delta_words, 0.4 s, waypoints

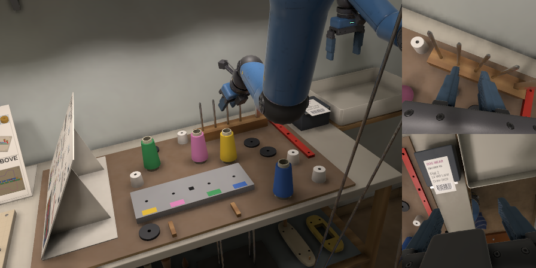R 443 422 1178, 0 100 0, 95 0 30, 94. L 36 543 1112, -32 77 56, 87 0 49, 33. Base. Camera 694, -5 51 86, 99 10 0

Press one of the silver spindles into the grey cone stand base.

R right 0 L right 10 down 41 away 27 cw 2 B500500500
